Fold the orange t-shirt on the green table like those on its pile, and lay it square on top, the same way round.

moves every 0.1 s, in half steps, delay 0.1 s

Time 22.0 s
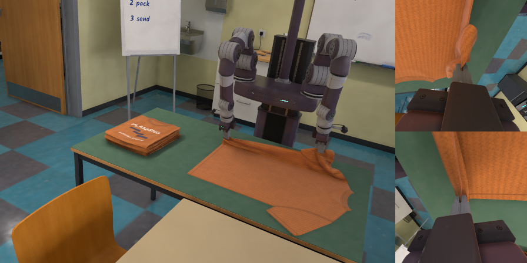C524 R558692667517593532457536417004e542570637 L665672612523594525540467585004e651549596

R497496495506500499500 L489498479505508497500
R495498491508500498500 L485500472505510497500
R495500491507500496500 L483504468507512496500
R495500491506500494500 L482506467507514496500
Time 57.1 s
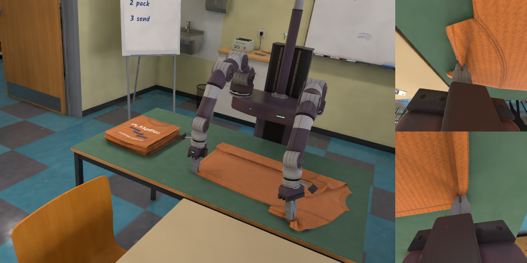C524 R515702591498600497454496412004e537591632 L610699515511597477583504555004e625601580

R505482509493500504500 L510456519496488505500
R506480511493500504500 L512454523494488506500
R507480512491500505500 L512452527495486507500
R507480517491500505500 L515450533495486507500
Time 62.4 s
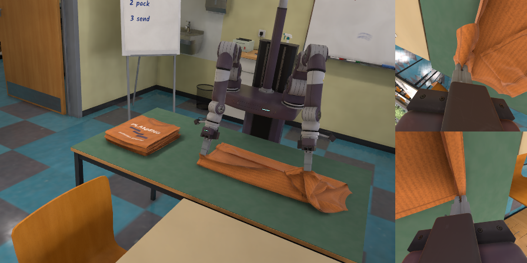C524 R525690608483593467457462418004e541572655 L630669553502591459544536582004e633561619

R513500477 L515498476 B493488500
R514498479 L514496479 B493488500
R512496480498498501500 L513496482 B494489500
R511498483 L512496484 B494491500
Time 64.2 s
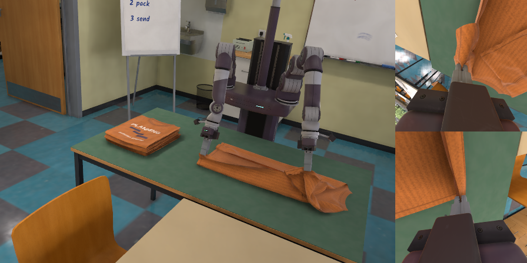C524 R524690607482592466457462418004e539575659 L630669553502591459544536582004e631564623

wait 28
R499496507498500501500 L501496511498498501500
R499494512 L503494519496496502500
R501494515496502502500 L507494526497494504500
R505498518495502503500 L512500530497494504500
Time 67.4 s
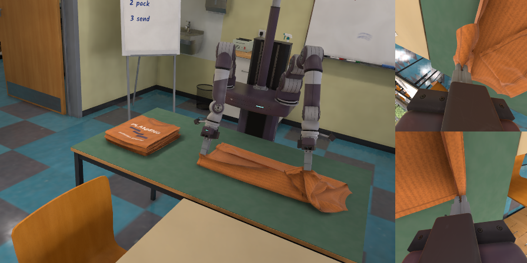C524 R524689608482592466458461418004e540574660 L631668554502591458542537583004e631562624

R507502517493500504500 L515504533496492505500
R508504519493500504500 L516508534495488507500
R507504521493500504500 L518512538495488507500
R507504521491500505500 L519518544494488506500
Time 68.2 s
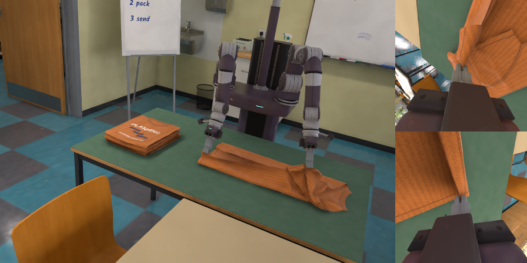C524 R528692616476586455460449424004e544576662 L639675571501587450523548585004e637569641

R508514519488500504500 L516540539495484507500
R508514519491500505500e510518485 L515540537495486507500e506550545
R507516517491500505500 L515540533495488507500
R505516513491500505500 L513542529494488506500e506532508
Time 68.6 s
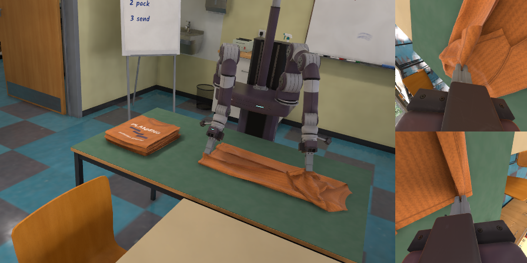C524 R530695619473582450462443427004e546579661 L643684578502585447512552585004e638577647

R504514512491500505500 L511540526494488506500e507520487
R503512510493500504500 L510536522494488506500e508520482
R502512508493500504500 L507532517496490505500e507520480
R502510508495500503500 L505526513496492505500e507518480
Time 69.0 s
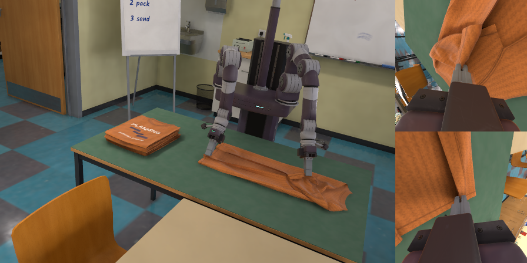C524 R531698621470578444464437431004e549585659 L645694583503583444500556583004e640584645

R501508506495500503500 L504522512497494504500e507516483
R500504504 L503516510496494502500e504512486
R499502503 L501508506e502508495
R499500503
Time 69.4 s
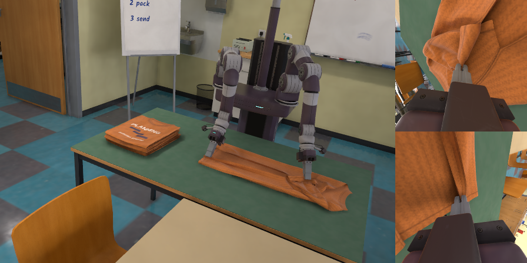C524 R532700622469575442465434433004e550588658 L646698585504581442495558581004e641586643

hold
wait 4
R497498504
hold
hold
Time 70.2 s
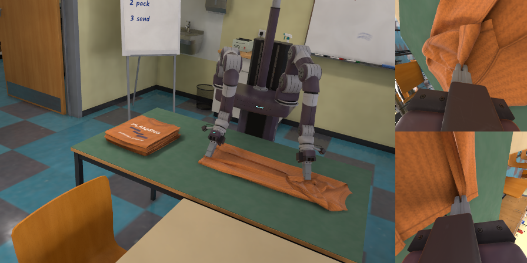C524 R531700622469575442465434433004e549588658 L646698585504581442495558581004e641586643

hold
hold
R499496498497500499500 L499490498501500497500e497490490
R498492496 L497480495501500493500e490482490
R498490496e500496500 L494474492501500488500e485478492
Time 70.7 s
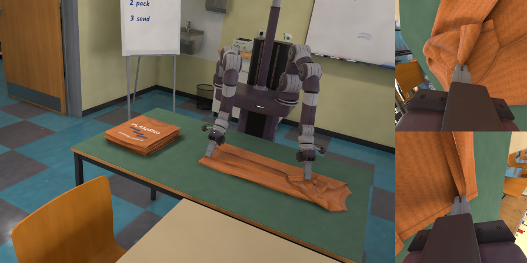C524 R531700622469575441465434434004e549588658 L646697585505581442496558581004e640585642

R499490498 L492472493501500486500
R498486496 L493466490500500484500
R495482496 L492462486499502482500
R494482492 L490460481500504479500
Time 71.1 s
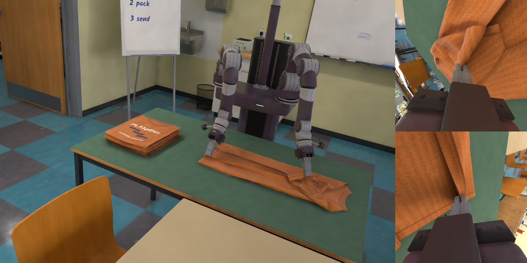C524 R531697620469575441465434434004e549585659 L645690582515580442504558582004e635579641

R493482490 L488458477501506477500
R492482489 L483456473501506477500
R492482489 L481456469501508477500
R491482487 L481458465499512478500
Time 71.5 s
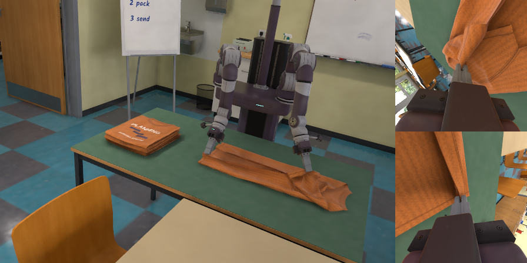C524 R529694618469575441465434434004e548582659 L642682576525578442517555582004e630574638

R491482484 L479458461499514478500
R490484481 L476460456498514479500
R489486479 L474464452497516481500
R489488479 L474470451498520483500
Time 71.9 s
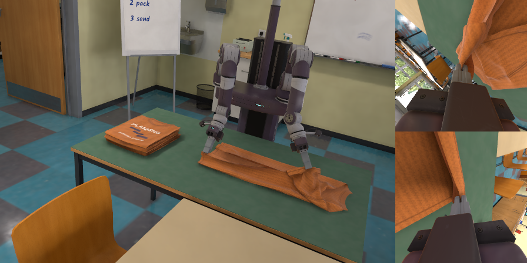C524 R527691614469575441465434434004e546579660 L637674567531573439534552579004e625570634

R487488480 L473474449497522486500
R487492480 L472480447496524488500
R488494477 L473488449497524490500
R489498479 L474494451497524495500
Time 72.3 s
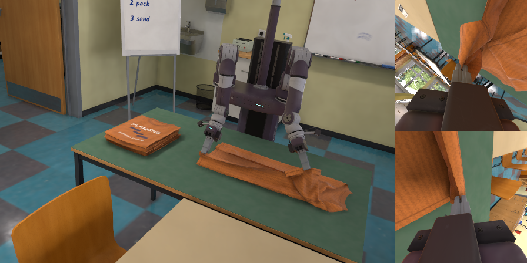C524 R525689609469575441465434434004e544578660 L631669555527569433552548570004e622570631

R489500479 L474496451497524499500
R488500482 L475500454498522501500
R488500482e496504500 L476504459499520503500e505516475
R491504484e493510495 L478508464502520504500e503508485
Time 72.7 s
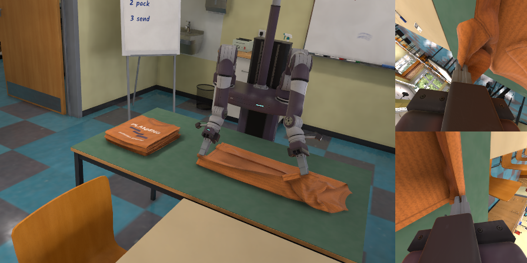C524 R522689603469575441465434434004e542580659 L625670544516568429564548560004e623574627

R492504486 L482510467502518504500e509524484
R493504490 L485512472501514506500e510524485
R494502492 L487510475501512506500
R494502492 L490508481502510504500
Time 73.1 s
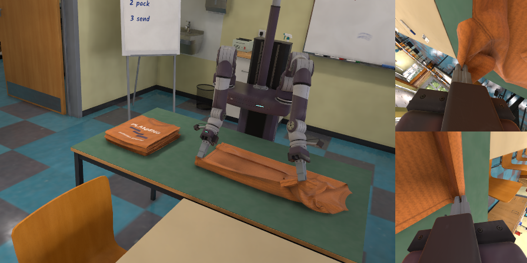C524 R520691600469575441465434434004e541582658 L621673536505570428569549553004e624579622

R494502494 L491506487502508504500
L494502494
hold
hold
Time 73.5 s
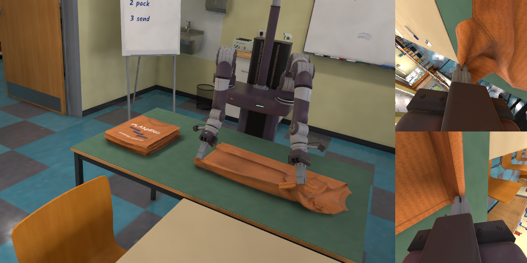C524 R520691599469575441465434434004e541583658 L620674533501571429570550551004e625581621

L499496503498502501500
hold
L499498503500500500500
hold
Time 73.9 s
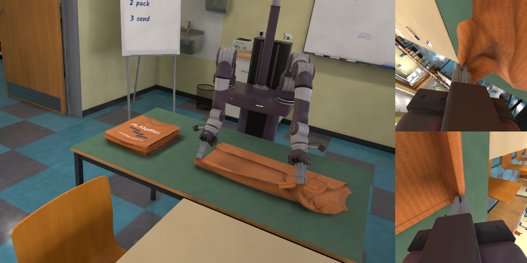C524 R520691599469575441465434434004e541583658 L620674533500570429570550550004e625581621

hold
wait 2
L500496504
hold
hold
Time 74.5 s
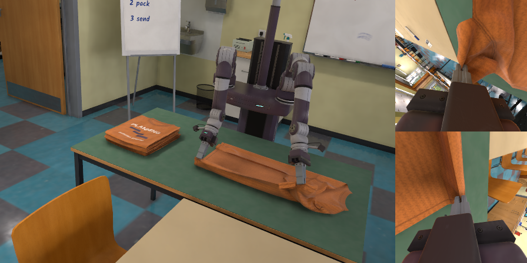C524 R520691599469575441465434434004e541583658 L620674534500570429570550550004e625581621

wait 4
R498500501 L496500497501504502500
R500502500 L494504489502506504500
R499502498 L491510482503508505500
R496502497 L488516477505510504500
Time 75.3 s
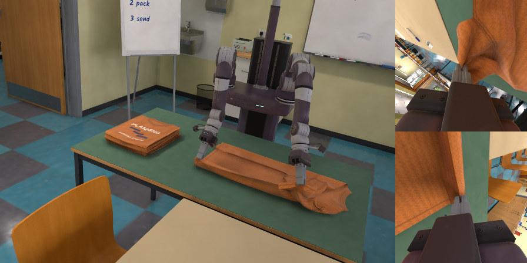C524 R520692599469575441465434434004e541584658 L619675532497571430571551549004e626585620

R495502496 L489518476506510506500
R495502496500498500500 L489516479506510508500
R496502497 L486518483506514511500
R496504497500500500500 L482524475507514512500
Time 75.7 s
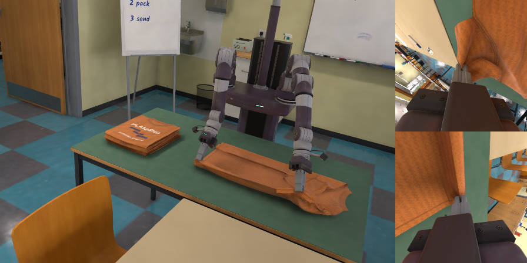C524 R519692597470575441465434433004e540584657 L617679527490574434572552547004e628597623

R496504493 L481530469509514513500
R496506493 L484532470511514512500
R495506496e498508496 L486532474511512512500e510552459
R496504497e496506493 L487528480511510512500e508544460
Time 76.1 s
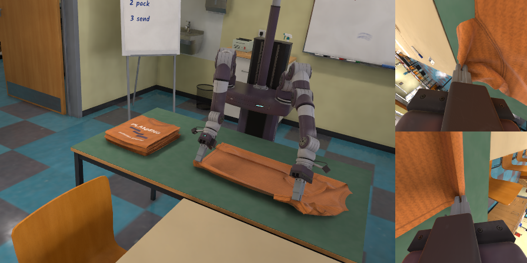C524 R518694596470575442465434433004e540587656 L612687519475578443572555543004e631615615

R496502497e496504493 L490522485510508510500e508544468
R496500497 L493516490506504508500
R498502501 L495512496504502507500
hold
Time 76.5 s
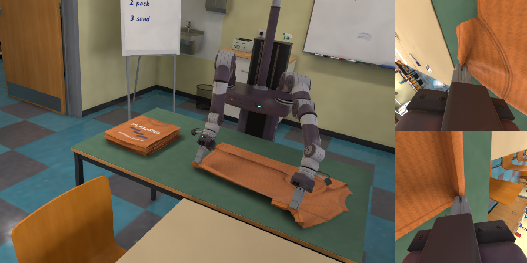C524 R517695595470575442465434433004e539587656 L611692516468580450570556544004e632621611

L499498503
hold
hold
hold
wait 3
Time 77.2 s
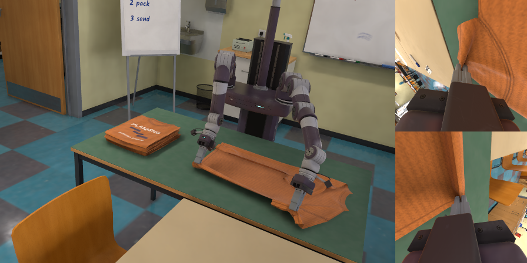C524 R517695595470575441465434433004e539587656 L610693515466580450569557544004e632624610

hold
R499496503 L502494508
R500496504 L504490512
R501494506 L506488515e502478499
R502494508 L508486519503500501500
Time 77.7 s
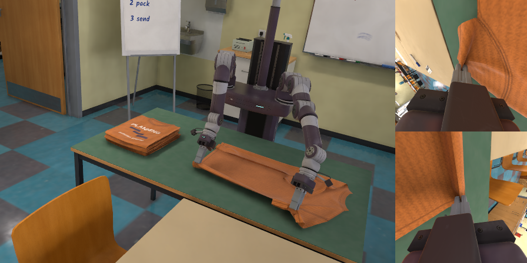C524 R518695595470575441465434433004e539587656 L611692516466580450569557544004e632622611

R502494508 L509486520501498502500
R503494510 L510488522500498500500
R503492510 L511484526499496498500
R502492512 L513482529499494498500
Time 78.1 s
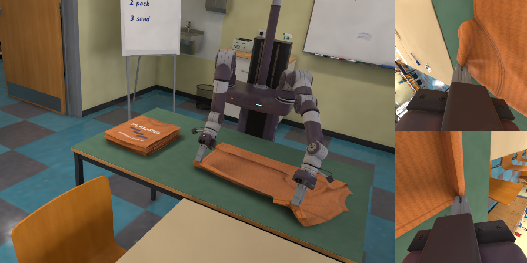C524 R518694596470575441465434433004e540586656 L613689520466580450568557545004e633615612

R502492512 L513482529498492496500
R505492513 L513484532495488496500
R505492513e505494509 L514484535494482494500e491466534
R506492515e506496508 L518484538495478491500e490468540
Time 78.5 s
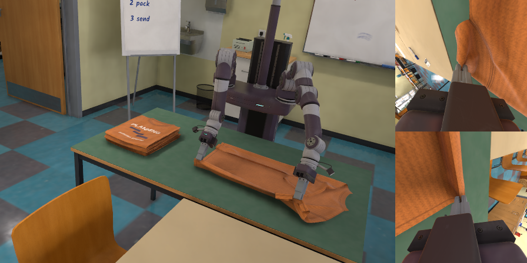C524 R519692599470575441465434433004e540583657 L617686527475579444565557550004e633605620

R505494518e506494506 L520484541495478491500e490470540
R507494517e502498504 L520484541494478494500e491464534
R508496519e505500504 L522490545497476495500e491458525
R508496519 L522490545497476495500
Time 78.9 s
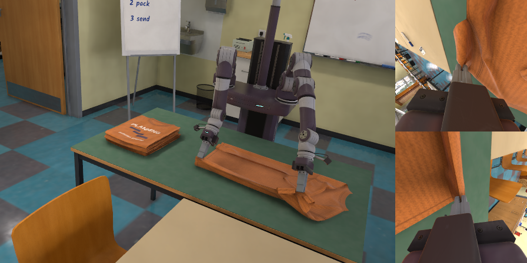C524 R521691602470575441465434433004e541582658 L621683535487577438559556558004e632599627

R509496520 L523492547498476496500
R510496522 L524494549499474498500
R510498522 L525494550500474500500
R508502523 L527498554503474501500
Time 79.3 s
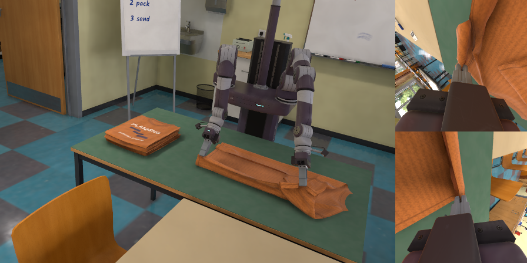C524 R523691606470575441465434433004e543581659 L627682545501577436549556567004e630587628

R508502523 L527500554501474502500
R510502522 L526502552502474504500
R510502522 L525504550503476505500
R510504522 L525506546502478508500
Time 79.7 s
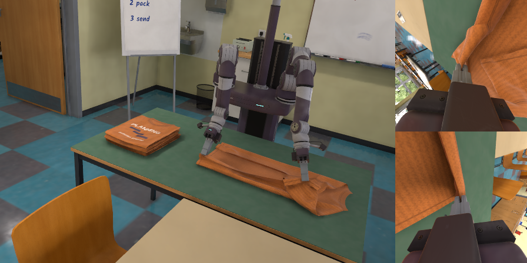C524 R525692610470575441465434433004e544581660 L632682556511577438534556576004e629580630

R509506520 L525510546501480511500
R509508520 L522512545501482511500
R509508520 L521514543500484509500
R508508519 L519514540501486511500
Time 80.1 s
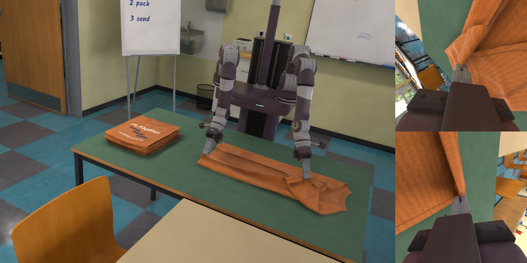C524 R528694615470575441465434433004e546582660 L638685567514579440516558580004e632579635

R507508517e501504497 L518516538501488511500e514512526
R507508517e505506493 L517518536501490511500
R507508517e506508494 L515518533500492509500
R505508513e507510496 L513516529500494509500e514506504
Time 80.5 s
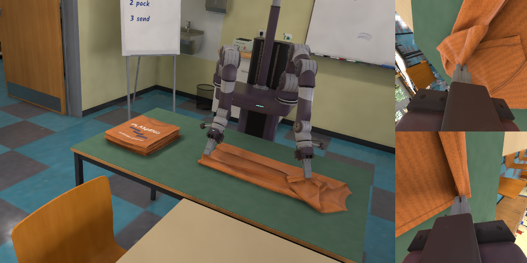C524 R529695618470575441465434433004e547583659 L642689573512580442506558581004e634581640

R505510513e505512497 L512518527500496509500e516504491
R504510512e505510497 L511518524500496509500e516506491
R503510510e505510497 L510520522500496509500e515510494
R503508510e504508498 L508516519499498507500e515510494
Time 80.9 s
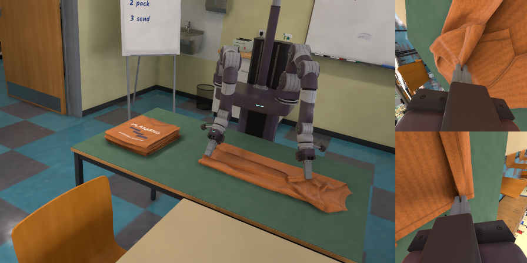C524 R531698620470575441465434433004e548585658 L644694579509581442499558581004e637583640

R503506510e504508500 L507514517499500507500e514510492
R502506508 L506512515498500505500
R501506506 L505512513500498504500
R501504506 L503510510500500504500
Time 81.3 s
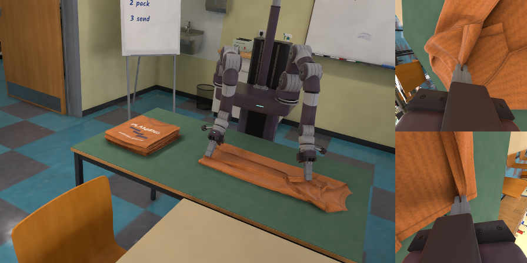C524 R531700621470575441465434434004e549587658 L646697582505581442496558581004e640585639

R500502504
hold
hold
hold
R498496501500502500522 L500496500500500500522
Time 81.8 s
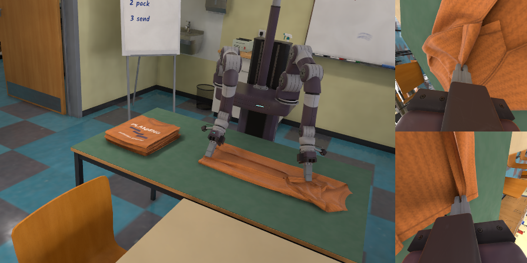C524 R531700622470575441465434433004e549588658 L646698582504581442495558581004e641586639

R496494497 L501494497
R497496499 L500492496
R496496497 L499492494
R495494496 L499492494
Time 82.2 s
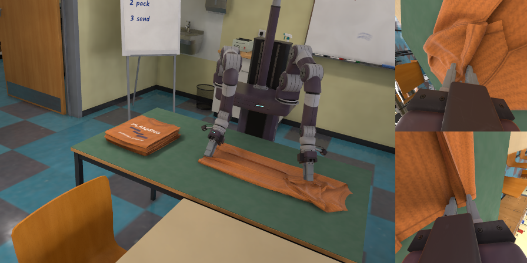C524 R531699621469575442465434434026e549587658 L646697581504581442495558581026e641585638

R498494496 L499492498
R503494505502500499500 L499494507
R506494515 L499496519503500501500
R509494520504500498500 L498494526504500500500
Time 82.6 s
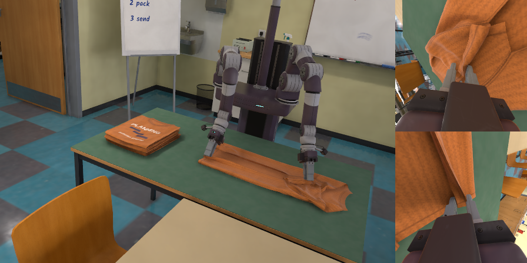C524 R531699621469576442465435433026e549586658 L646697581504582442495558581026e641584639

R510492522505500497500 L497490529504500500500
R511488524505500497500 L496486527504500500500
R511484524505500497500 L497484529507500501500
R510480522505500497500 L499480528507500501500
